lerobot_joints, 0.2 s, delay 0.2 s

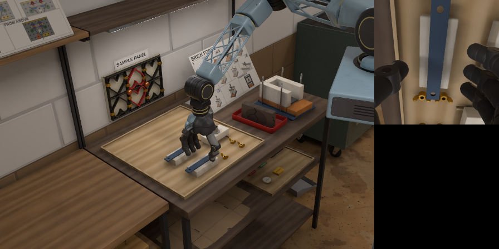R joints 41 85 53 107 -97 53 85, 643 19 87, 0 0 -100, 95 -31 0, 75, tips 0 -50 176, 30 48 178, 0 47 178, -30 47 178. Torso joints 852. Base. Camera 59 1307 1052, 38 -77 -51, -91 -42 -5
{"j1.pos": 40.6, "j2.pos": 85.3, "j3.pos": 52.6, "j4.pos": 106.9, "j5.pos": -97.1, "j6.pos": 53.2, "j7.pos": 85.3, "grip.pos": 49, "thumb_x.pos": 0.0, "thumb_y.pos": -50.4, "thumb_z.pos": 175.7, "index_x.pos": 30.3, "index_y.pos": 47.5, "index_z.pos": 178.1, "middle_x.pos": 0.0, "middle_y.pos": 47.5, "middle_z.pos": 178.3, "ring_x.pos": -30.3, "ring_y.pos": 47.5, "ring_z.pos": 178.2, "t1.pos": 851.7, "forward.pos": 0.0, "left.pos": 0.0, "turn_left.pos": 0.0}

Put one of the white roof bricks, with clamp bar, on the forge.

{"j1.pos": 39.4, "j2.pos": 86.4, "j3.pos": 52.5, "j4.pos": 105.7, "j5.pos": -97.4, "j6.pos": 52.8, "j7.pos": 87.2, "grip.pos": 49, "thumb_x.pos": 0.0, "thumb_y.pos": -50.1, "thumb_z.pos": 175.7, "index_x.pos": 30.3, "index_y.pos": 48.5, "index_z.pos": 178.1, "middle_x.pos": 0.0, "middle_y.pos": 47.9, "middle_z.pos": 178.4, "ring_x.pos": -30.3, "ring_y.pos": 47.8, "ring_z.pos": 178.3, "t1.pos": 852.3, "forward.pos": 0.0, "left.pos": 0.0, "turn_left.pos": 0.0}
